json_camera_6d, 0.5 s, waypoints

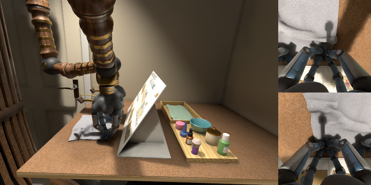R -138 173 587, -4 96 27, 70 -16 69, 21, tips 0 -13 180, 22 2 179, 0 27 180, -16 1 180. L -141 131 738, -4 96 27, -71 -21 67, 19, tips 0 14 180, 22 -1 180, 0 -25 179, -16 0 180. Base. Camera 349, 4 -96 -27
{"right": {"position": [-0.138, 0.173, 0.587], "rotation": [-0.709, -0.216, 0.672, 0.705, -0.163, 0.691], "gripper": 0.021, "thumb": [0.000, -0.013, 0.180], "index": [0.022, 0.002, 0.179], "middle": [0.000, 0.027, 0.180], "ring": [-0.016, 0.001, 0.180]}, "left": {"position": [-0.141, 0.131, 0.738], "rotation": [-0.703, 0.165, -0.692, -0.710, -0.211, 0.671], "gripper": 0.019, "thumb": [0.000, 0.014, 0.180], "index": [0.022, -0.001, 0.180], "middle": [0.000, -0.025, 0.179], "ring": [-0.016, 0.000, 0.180]}, "base": [0.000, 0.000, 0.000]}

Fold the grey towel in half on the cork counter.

{"right": {"position": [-0.137, 0.175, 0.587], "rotation": [-0.709, -0.214, 0.672, 0.704, -0.163, 0.691], "gripper": 0.000, "thumb": [0.000, 0.017, 0.159], "index": [-0.017, 0.000, 0.152], "middle": [0.000, -0.014, 0.153], "ring": [0.024, 0.000, 0.148]}, "left": {"position": [-0.141, 0.134, 0.739], "rotation": [-0.703, 0.164, -0.692, -0.710, -0.212, 0.671], "gripper": 0.000, "thumb": [0.000, -0.015, 0.162], "index": [-0.015, 0.000, 0.155], "middle": [0.000, 0.010, 0.157], "ring": [0.023, 0.000, 0.153]}, "base": [0.000, 0.000, 0.000]}
